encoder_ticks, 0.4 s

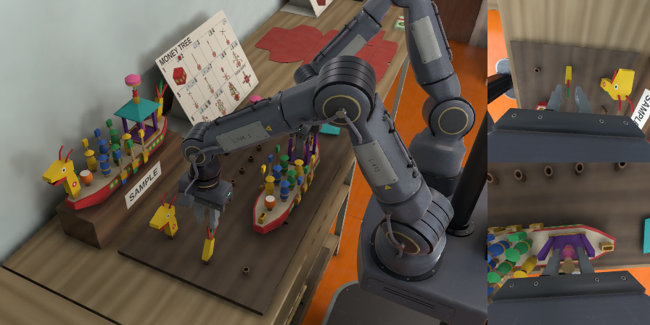R joints -16 34 3 112 -29 44 41, 405 -102 876, 0 1 -100, 0 -100 -1, 32. L joints -12 30 -27 92 -8 56 82, 487 301 929, 0 0 -100, 100 -1 0, 25. Torso joints 488. Base. Camera 81 943 1746, 33 -68 -65, -90 -44 0
1871,2430,2083,3327,1713,2554,2518,32,1914,2391,1744,3100,1960,2685,2986,25,488,0,0,2048

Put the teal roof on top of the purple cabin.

1868,2402,2092,3319,1728,2590,2507,32,1914,2390,1744,3100,1960,2685,2986,25,489,0,0,2048
